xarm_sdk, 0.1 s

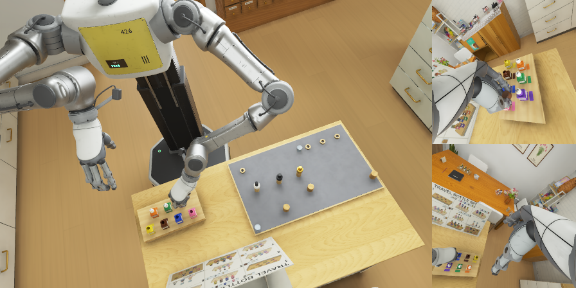R 563 11 547, 0 0 -100, 100 0 0, 104, tips 9 -10 133, 25 112 135, 7 113 135, -11 113 131. L 515 112 124, -1 0 -100, -68 73 1, 14, tips 16 -35 134, 26 -65 136, 7 -63 135, -11 -46 60. Base. Camera 951 365 1253, -51 -9 -86, 5 99 -13
right.set_servo_cartesian([562.5, 10.9, 547.4, -179.9, 0.2, 90.0])
right.set_gripper_position(850)
right.move_thumb(8.8, -10.0, 133.1)
right.move_index(24.9, 112.2, 134.9)
right.move_middle(6.5, 112.7, 135.3)
right.move_ring(-11.4, 113.1, 131.4)
left.set_servo_cartesian([515.1, 111.9, 123.9, 179.7, -0.3, -137.2])
left.set_gripper_position(111)
left.move_thumb(15.9, -34.5, 134.0)
left.move_index(26.3, -65.2, 135.7)
left.move_middle(6.7, -63.3, 135.3)
left.move_ring(-11.0, -46.2, 60.2)
base.move(0.0, 0.0, 0.0)

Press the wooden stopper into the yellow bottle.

right.set_servo_cartesian([562.4, 10.8, 547.6, -179.9, 0.1, 90.0])
left.set_servo_cartesian([544.3, 62.9, 132.9, 180.2, -0.4, -138.7])
left.set_gripper_position(1)
left.move_thumb(16.5, -47.0, 130.2)
left.move_index(24.4, -57.2, 132.7)
left.move_middle(6.1, -56.7, 132.1)
left.move_ring(-10.9, -46.0, 59.9)
base.move(0.1, 0.0, 0.0)
